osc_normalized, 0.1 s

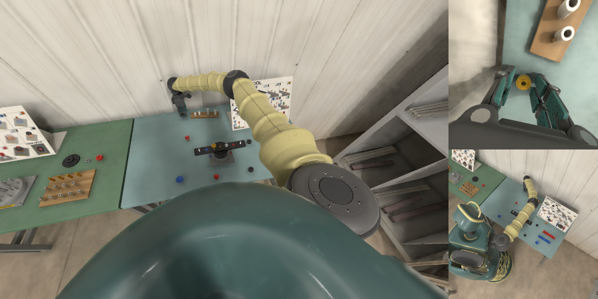R 987 -241 26, 3 -2 -100, -89 46 -4, 40. Base. Head -33 57. Camera 110 -39 805, 46 -30 -84, -54 -84 0

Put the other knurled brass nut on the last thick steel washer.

[0.000, 0.000, 0.000, 0.000, 0.000, 0.000, 1.00, 0.000, 0.000, 0.000, 0.000, 0.000]
